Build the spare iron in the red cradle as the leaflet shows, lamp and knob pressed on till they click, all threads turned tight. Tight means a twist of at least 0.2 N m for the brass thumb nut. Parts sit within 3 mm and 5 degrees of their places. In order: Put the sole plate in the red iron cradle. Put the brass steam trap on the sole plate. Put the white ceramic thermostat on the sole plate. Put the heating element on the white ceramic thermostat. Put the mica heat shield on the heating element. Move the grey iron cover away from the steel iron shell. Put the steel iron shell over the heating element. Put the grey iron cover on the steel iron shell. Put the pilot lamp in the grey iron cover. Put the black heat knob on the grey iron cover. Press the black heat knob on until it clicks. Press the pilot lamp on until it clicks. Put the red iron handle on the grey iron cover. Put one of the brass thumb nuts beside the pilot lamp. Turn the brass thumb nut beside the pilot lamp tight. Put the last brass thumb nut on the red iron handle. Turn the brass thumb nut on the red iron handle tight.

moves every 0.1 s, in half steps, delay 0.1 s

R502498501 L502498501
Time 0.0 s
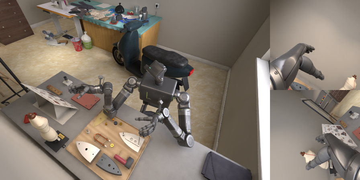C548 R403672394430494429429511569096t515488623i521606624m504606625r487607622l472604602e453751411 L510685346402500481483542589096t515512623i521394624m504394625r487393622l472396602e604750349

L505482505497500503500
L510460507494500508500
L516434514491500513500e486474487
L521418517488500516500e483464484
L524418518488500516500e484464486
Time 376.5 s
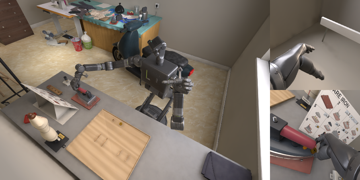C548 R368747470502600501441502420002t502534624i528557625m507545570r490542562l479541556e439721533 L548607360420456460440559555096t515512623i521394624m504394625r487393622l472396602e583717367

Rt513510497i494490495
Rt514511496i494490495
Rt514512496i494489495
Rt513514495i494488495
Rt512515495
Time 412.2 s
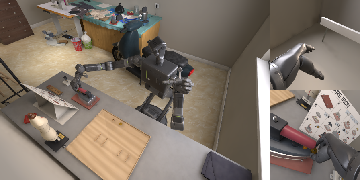C548 R368748469502600501441502420010t515528624i515564625m506544574r490540565l479539559e439721534 L548607360420456460440559555096t515512623i521394624m504394625r487393622l472396602e583717367

Rt501512497m500500497r500500497l501501497
R502496499m500500497r500500497
Rt501512497i502488497m500500497r500500497
Rt501513497m500500497r500500497l500500498
Rm500500497l500500498
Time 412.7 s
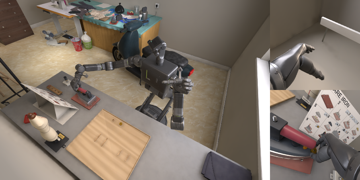C548 R368748470502600501441502420010t516529624i516564625m506544568r491540560l480540554e439721534 L548607360420456460440559555096t515512623i521394624m504394625r487393622l472396602e583717367

Ri501487496m500500497r500501497l500500498
Rt501513496m500500497l500501498
hold
hold
Rt501514496m500501499r499501499l500501499
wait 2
Rr500502499
hold
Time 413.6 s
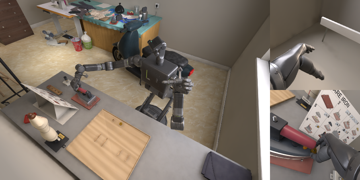C548 R368748469502600501441502420010t515529624i515563625m506545563r490543556l478541551e439721533 L548607360420456460440559555096t515512623i521394624m504394625r487393622l472396602e583718367

hold
Rt501511497i502489497m500500501r500499501l500500501
Rt500498500i500502500m500500502r500499502
Rt499495500i500505500m500500503r500499503l500499502
Rt495496500i505504500l501499502
Rt489500500i510500500m500500503r500499502l501499502
Rt486505500i514495500r500499502
Rt488507500i512493500l500500501
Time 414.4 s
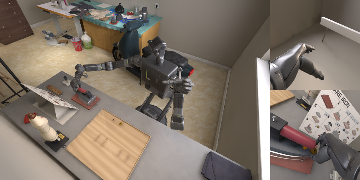C548 R368748469502600501441502420015t508525624i522567625m506545567r490541559l479540553e439721533 L548607360420456460440559555096t515512623i521394624m504394625r487393622l472396602e583718367

Rt496509500i505492499m500500501l500500501
Rt505513499i496488497m500500501r500500501l500500501
Rt511515498i492485495
Rt513510499i493489497m500500501r500500501l501500501
Rt513510499
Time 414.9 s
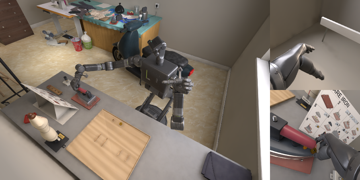C548 R368748470502600501441502420002t502534624i528557624m506545568r490541561l478540555e439721533 L548607360420456460440559555096t515512623i521394624m504394625r487393622l472396602e583717367

Rt513510498
Rt513511497i495489495m500500501
Rt513512496i494489495
Rt513513495i493489494r500500501
Rt514514495
